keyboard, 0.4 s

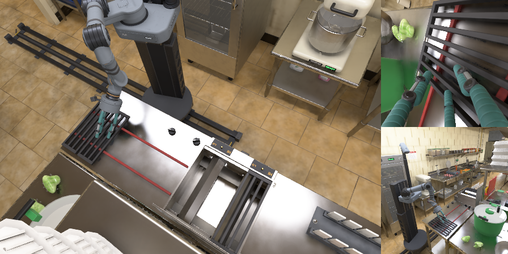R -543 1149 547, -41 64 -65, -56 38 73, 52. Base. Camera 2072, -7 89 44, 100 8 0

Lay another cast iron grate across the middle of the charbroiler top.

> f7
